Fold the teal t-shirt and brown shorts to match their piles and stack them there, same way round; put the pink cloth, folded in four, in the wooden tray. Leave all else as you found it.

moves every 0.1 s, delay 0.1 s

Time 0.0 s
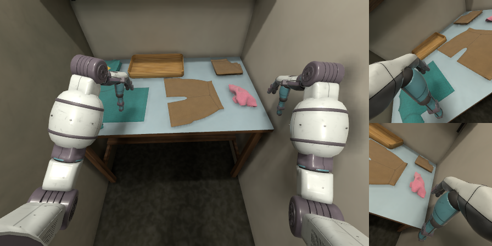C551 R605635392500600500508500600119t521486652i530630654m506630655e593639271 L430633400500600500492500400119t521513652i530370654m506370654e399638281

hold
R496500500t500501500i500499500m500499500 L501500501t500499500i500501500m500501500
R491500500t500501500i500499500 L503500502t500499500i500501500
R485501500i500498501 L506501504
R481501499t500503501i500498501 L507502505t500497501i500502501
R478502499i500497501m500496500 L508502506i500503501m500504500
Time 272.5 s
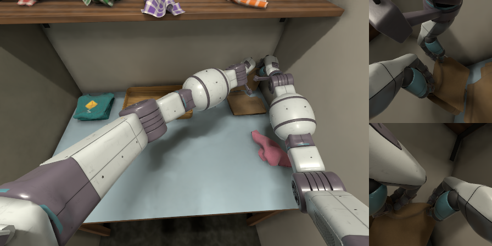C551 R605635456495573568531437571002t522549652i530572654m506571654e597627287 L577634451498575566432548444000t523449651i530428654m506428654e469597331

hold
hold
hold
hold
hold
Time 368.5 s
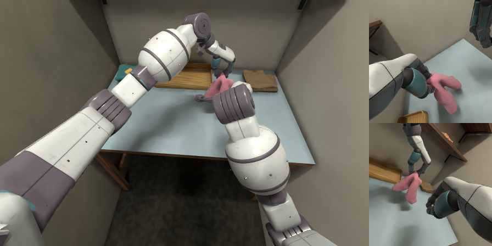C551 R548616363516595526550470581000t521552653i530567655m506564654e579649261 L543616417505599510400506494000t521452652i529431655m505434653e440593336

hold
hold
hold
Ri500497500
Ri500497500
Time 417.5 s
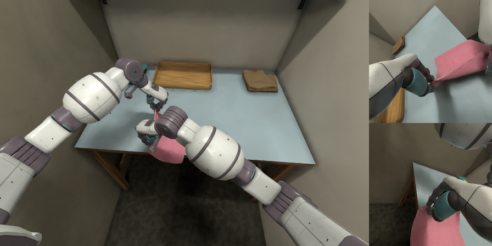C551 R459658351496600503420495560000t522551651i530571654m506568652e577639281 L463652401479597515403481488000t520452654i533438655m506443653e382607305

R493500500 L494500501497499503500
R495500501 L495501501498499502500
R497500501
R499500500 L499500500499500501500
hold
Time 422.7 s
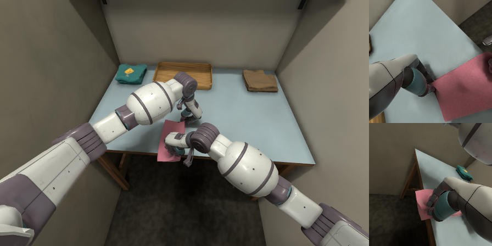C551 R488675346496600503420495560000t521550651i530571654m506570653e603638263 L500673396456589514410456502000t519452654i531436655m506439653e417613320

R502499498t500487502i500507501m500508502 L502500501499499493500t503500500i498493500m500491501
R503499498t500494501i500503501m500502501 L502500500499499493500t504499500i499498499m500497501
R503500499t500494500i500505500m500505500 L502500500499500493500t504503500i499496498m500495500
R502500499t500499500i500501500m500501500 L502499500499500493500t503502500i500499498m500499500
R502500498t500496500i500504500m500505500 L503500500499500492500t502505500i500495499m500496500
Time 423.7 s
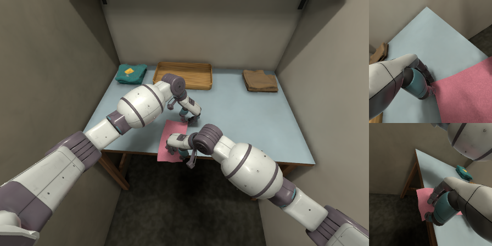C551 R490674345496600503420494560027t521534653i530582654m506582655e605638262 L504673397479597510402479502011t522458653i529426654m506426654e413617315

R503500498t500495500i500505500m500505500 L501500500498500493500t499505500i500496500m500496500
Rt500493500i500507500m500507500 L502500500499500493500t500507500i500494500m500494500
R501500499t500493500i500507500m500507500 L501500500t500510500i500490500m500490500
Rt500495500 Lt500510500i500490500m500490500
Lm500493500
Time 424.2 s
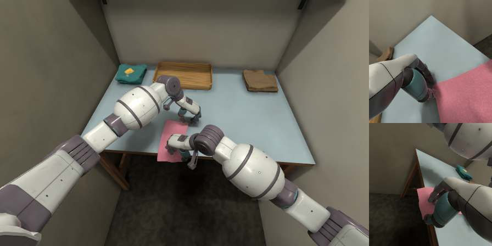C551 R491674344496600503420494560044t521526653i530591654m506591655e606638261 L505673397489599507401489502033t521469653i529415654m506415654e412619313

hold
hold
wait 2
L501500499
hold
hold
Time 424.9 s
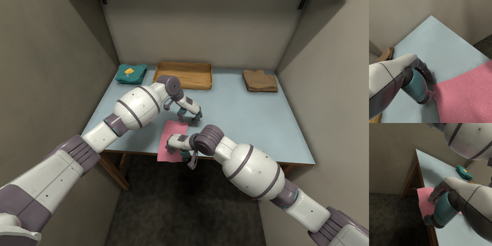C551 R491674344496600503420495560045t521525653i530591654m506591655e606638261 L505673396489599507401489502040t521472653i529412654m506412654e412619312

hold
R501494500500502500500 L499498500500499499500
R501487500500505500500 L499495500
R502482500500508500500 L500494500500499499500
R503481500500509500500 L500493500499499499500
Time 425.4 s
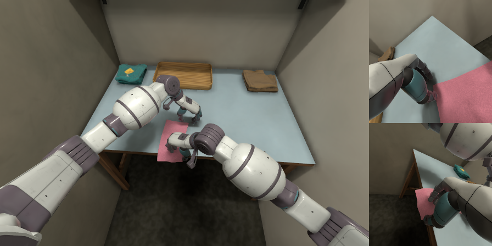C551 R492669344496600504425494566045t521525653i530591654m506591655e605638260 L505671396490599507400490501040t521472653i529412654m506412654e411619312

R504483501500511500500 L500493500499499499500
R506486502501512500500 L500491500500499499500
R509490503501513500500 L500491500500498499500e495497501
R514491505502514500500 L499490500499498499500e495496501
R517493507502515500500 L499490500499498498500e496497501
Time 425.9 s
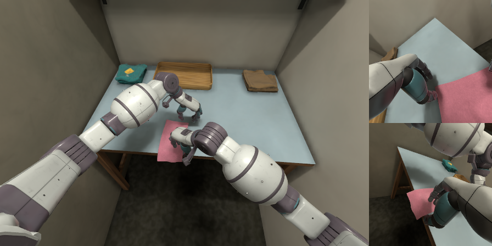C551 R496662346496600506441493581045t521525653i530591654m506591655e603641256 L505667396492599506400492498040t521472653i529412654m506412654e409618313

R522494510502515500500 L499489500500498498500
R525495511502516501500 L499489500500497498500
R529494514503517501500 L498488499499496498500t500501500i500499500m500499500
R532496515502517500500 L497487497500493495500t500502500
R533496516502517500500 L494486495500490493500t500501500
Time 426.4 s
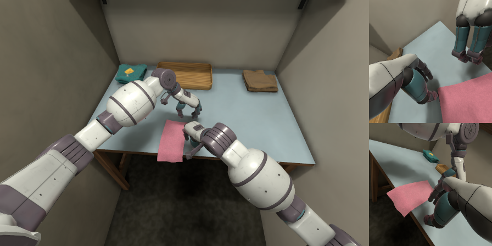C551 R510659352496599510468489594045t521525653i530591654m506591655e603643249 L504660396497600505400497491041t521473653i530411654m506411654e406618311

R533497516503517500500 L490485492500488492500t500502500i500498500m500498500
R533497515503516500500 L488483489501487491500
R532498514503513500500 L487484486501486491500t500503500i500497500m500497500
R531499513502510499500e509497496 L486487484501486491500t500501500i500499500m500499500
R531498513502507499500 L485490482501486491500t500503500i500498500m500498500
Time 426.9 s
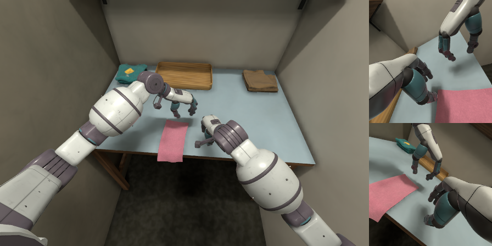C551 R528658360498599515494485599045t521525653i530591654m506591655e605644245 L498652390511599507406513467046t521475653i530408654m506408655e393623298

R531498513502506499500 L486494480501486490500t501501500i500499500m500499500
R530499512502505499500 L486498478504485490500t501505500i500496500m500496500
R529499511503505500500 L486501475507485490500t500501500i500499500m500499500
R527498510503504500500 L486502470508485491500t500504500i500496500m500496500
R526499509502504499500 L485502467509485491500t500501500i500499500m500499500
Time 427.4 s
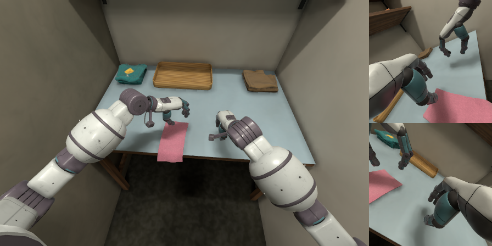C551 R544657366500598519503481598045t521525653i530591654m506591655e611641242 L491650378525595520422532446052t521478653i530406655m506406655e381631273

R524500509501504499500 L486502466509484491500t500505500i500496500m500496500
R521500508501504500500 L487503466509484491500t500501500i500499500m500499500e505526423
R517500507 L489503466509485491500t500504500i500496500m500496500e517527420
R514500505501502500500 L491503467509485491500t500501500i500499500m500499500
R509500503 L494503470509486492500t500504500i500496500m500496500
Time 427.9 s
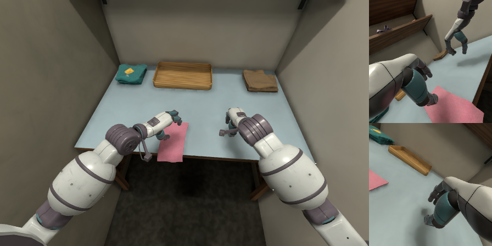C551 R554657370501598520508480598045t521525653i530591654m506591655e614639241 L485650363532586540444551435060t521482653i530402655m506402655e381641243

L496504473509488493500t500501500i500499500m500499500
L497506476509490495500t500504500i500496500m500496500
L498509477508492497500t500501500i500499500m500499500
L499510478508494497500t500505500i500496500m500496500
L499511480508494497500t500501500i500499500m500499500
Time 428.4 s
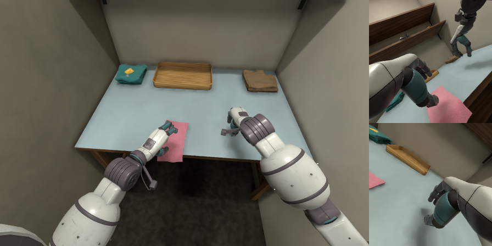C551 R555657371501598521509479597045t521525653i530591654m506591655e615639241 L483652350532575558463566435066t521485653i530399655m506398655e397648208

L499513481508494497500t500504500i500496500m500496500
L500514482508494497500t500501500i500499500m500499500
L500514484507495497500t500505500i500496500m500496500
L499515486507495497500t500501500i500499500m500499500
L499515487507495497500t500504500i500496500m500496500
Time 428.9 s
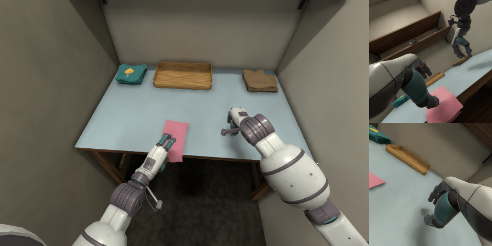C551 R555657371501598521509479597045t521525653i530591654m506591655e615639241 L482659341530563572474578443076t521490653i530394655m506394655e411646183

L500515488506495497500t500501500i500499500m500499500
L500513490505496497500t500505500i500495500m500495500
L500513491505496498500t500502500i500499500m500499500
L500512492504497498500t500505500i500496500m500496500
L500511493504497498500t500502500i500499500m500499500
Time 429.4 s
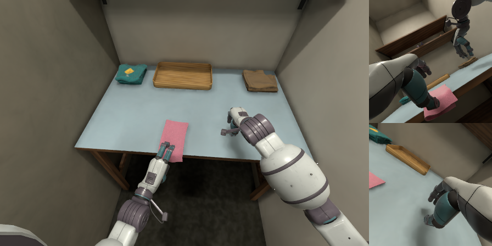C551 R555657371501598520509479597045t521525653i530591654m506591655e615639241 L482666335527554580482584449083t521494653i530391655m505390655e420644174

L500509494504497499500t500504500i500496500m500496500
L500508494503498499500
L500505497
hold
hold
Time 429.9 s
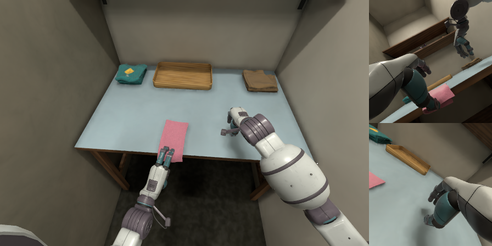C551 R555657371501598521509479597045t521525653i530591654m506591655e615639241 L482669333526550583485587452090t521497653i530387655m505387655e423644172

L500500500
R500500500
L500503500
L500505500501499500500t500501500i500499500m500499500
L500507500
L500509500t501502500i500498500m500498500
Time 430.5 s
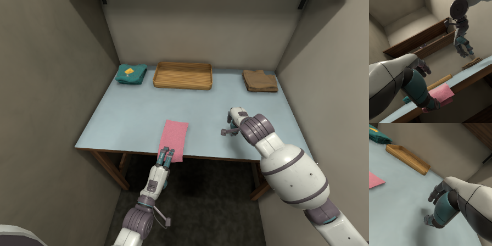C551 R555657371501598520509479597045t521525653i530591654m506591655e615639241 L482670333525549583486587453091t521498653i530386655m505386655e424644172

L500510501501500499500i500499500
L500509502502500499500i500498500
L500510502t500501500i500499500
L500510502501500500500t500502500i500498500m500498500
L500511503502499500500
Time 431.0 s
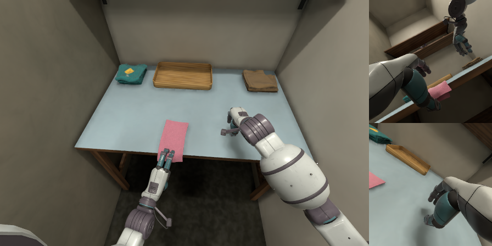C551 R555657371502598521509479597045t521525653i530591654m506591655e615639241 L482676334525547584486588455095t521500653i530384655m505384655e424645174

L500510504t500502500i500498500m500498500
L500509504501499499500
L500508504502500499500
L501509506502500500500
L501509508502499500500
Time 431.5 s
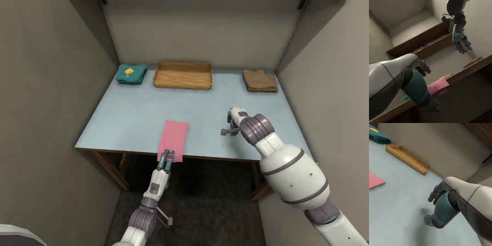C551 R555657371502598521509479597045t521525653i530591654m506591655e615639241 L482680336525543587488590458099t521502653i530382655m505383655e426647178

L501508511502499499500
L501507513502499499500
L502504515
L502503515500499500500
L502500517
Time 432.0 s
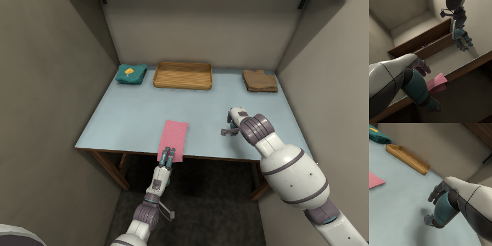C551 R555657371502598521509479597045t521525653i530591654m506591655e615639241 L482683342524541588489591461099t521502653i530382655m505383655e428650183

L501500518
L501500516
L501499513t500499500i500501500m500501500
L501499507t500498500
L500497502t500491501i500506501m501503500
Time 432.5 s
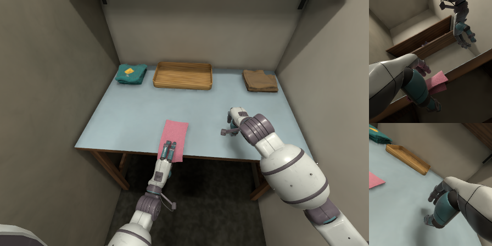C551 R555657371502598520509479597045t521525653i530591654m506591655e615639241 L483683351524541588490591461098t521501653i530383655m505383655e430653191

L500493498t500498500i500502500
L500489496t500497500i500504500m500505500
L499489496t500499499m500505500
L499492497t500497500i500503500m500505500
L500493497t500497500i500504500m500505500
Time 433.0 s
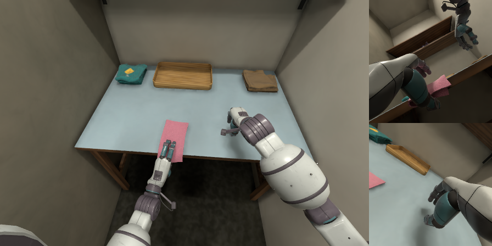C551 R555657371501598521509479597045t521525653i530591654m506591655e615639241 L483679349524541588489591460087t522496653i530388655m506389655e430652189

L500494497t500496500i500505500m500505500
L499495497m500505500
L499495498t500495500i500504500m500505500
L500496498i500504500m500505500
L500497499t500496500i500504500
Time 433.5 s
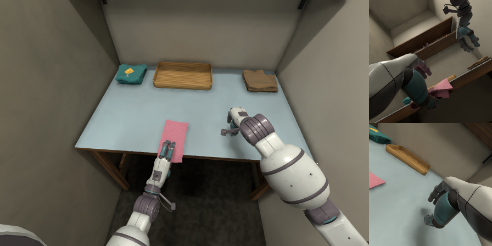C551 R555657371501598521509479597045t521525653i530591654m506591655e615639241 L483676348524541588490591460074t522490653i530394655m506397655e430652187

Lt500496500i500504500
Lt500496500
Lt500495500i500503500m500503500
Lt500488499i500507499m500506499
Lt500501500i500501500m500501500
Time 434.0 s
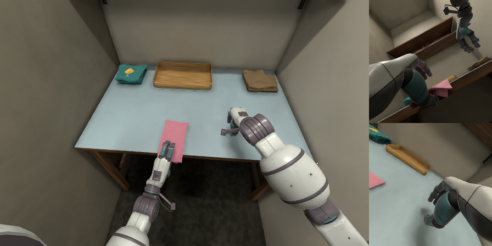C551 R555657371501598521509479597045t521525653i530591654m506591655e615639241 L483676348524541588490591460065t522485653i530399655m506400655e430651186

Lt500502500i500499500m500498500
hold
hold
Lt500499500
L500499499t500499500
Li500502500m500501500
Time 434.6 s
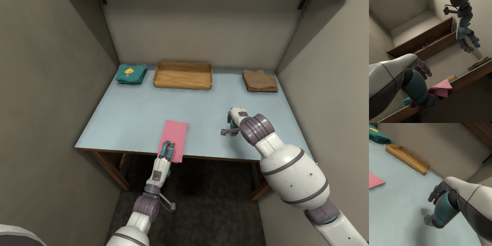C551 R555657371501598521509479597045t521525653i530591654m506591655e615639241 L483675348524541588490591460065t521484653i530399655m506399654e430651186

Lt500496500
L500499500t500499500i500501500
Lt500497500i500502500m500501500
L500499499t500492499i500506499m500503499
Lt500499500i500502500m500503500
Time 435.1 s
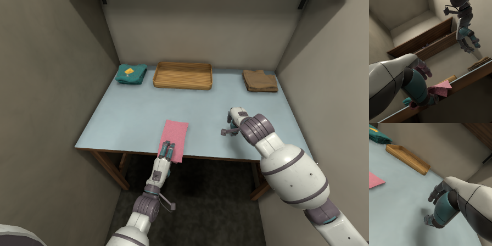C551 R555657371501598521509479597045t521525653i530591654m506591655e615639241 L483675348524541588490591460058t522481653i530403655m506401654e430651186

Lt500497500i500502500
Lt500502500i500499500
L500499500t500501500m500501500
Lt499500500i500501500m500502500
L499499499t500498500m500501500
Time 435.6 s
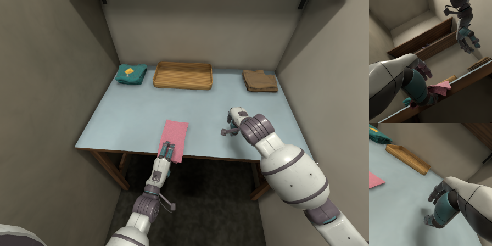C551 R555657371501598521509479597045t521525653i530591654m506591655e615639241 L483675347524541588490591460055t521480653i530404654m506403654e430651186

Lt500493500i500504500m500502500
L500499499t501500500i500500501m499500500
Lt500495500i500504500m500503500
Lt500501500i500501500m500501500
L500500499t500498500i500503499
L500499499t500493499i500505499m500502499
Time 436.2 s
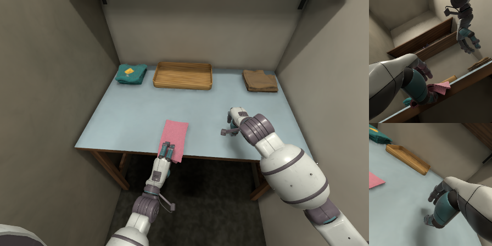C551 R555657371501598521509479597045t521525653i530591654m506591655e615639241 L483674347524541588490591460048t522475653i530408655m506406654e429651185

Lt500499500i500502500m500502500
Li500500501m500501500
L499500499t500496499i500502500m500502500
L499501498t500498500i500502500m500502500
L499502498t500497500i500505500m500505500
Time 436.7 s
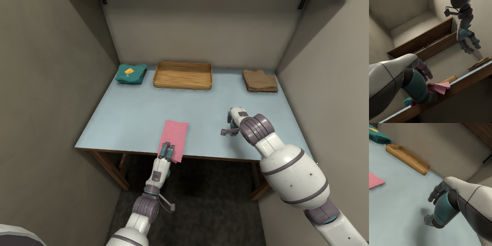C551 R555657371501598521509479597045t521525653i530591654m506591655e615639241 L482674347524541588490591460041t522471653i530411654m506409654e429651185

L500503498t500498501i500504501m500508501
L500504498i500504500m500504500
L499507496t500497500i500506500m500505500
L498509495t500496500i500507500m500505500
L499506497t499496500
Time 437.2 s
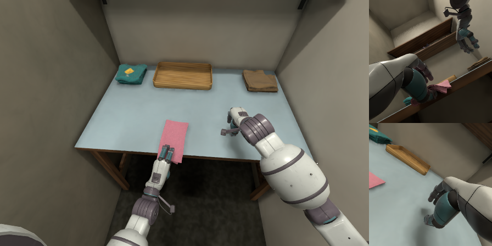C551 R555657371501598520509479597045t521525653i530591654m506591655e615639241 L482677345524541588489591460031t522468653i530418655m506416654e429650184

L500502499t499496500i500506500m500505500
Lt500496500i500507500m500505500
Lt500496500i500507500m500505500
Lt500495500i500507500m500505500
Lt500495500i500507500m500505500
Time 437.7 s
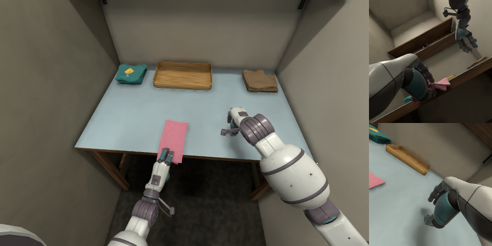C551 R555657371501598521509479597045t521525653i530591654m506591655e615639241 L482678344524541588490591460016t521462653i529428655m506424655e429650184

Lt500495500i500507499m500505500
Lt500495500i500508499m500505500
Lt500495500i500507499m500506500
Lt500494500m500506500
Lt500497499m500506499
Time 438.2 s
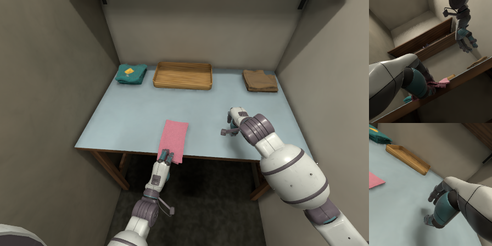C551 R555657371501598521509479597045t521525653i530591654m506591655e615639241 L482678344524541588490591460004t522458654i530435656m506432655e429650184

Li500503499m500506499
Lt500492498i500506498m500502499
Lt501482495i500511496m500503498
Lt502473492i499516494m500505497
L500497501499500500500t502470489i498518492m501507496
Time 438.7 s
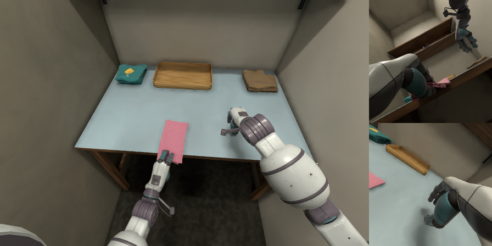C551 R555657371501598521509479597045t521525653i530591654m506591655e615639241 L482678344524541588490591460001t522458654i531437655m506436654e429650184

L500493501497500500500
L500490501495500501500t503472490
L500489501494500501500
L501488502493500500500
L501488503492500500500
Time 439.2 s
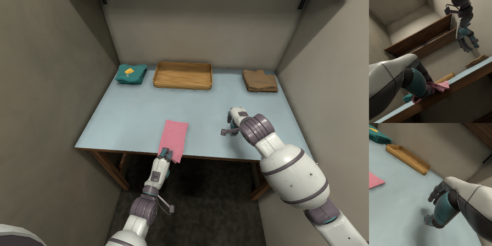C551 R555657371501598521509479597045t521525653i530591654m506591655e615639241 L482673345523549584489587452000t519456654i525435655m506437654e430650182

L500487503492500501500
L500487503491500501500
L500487503490500501500
L501487504490500501500
L501487506490500501500
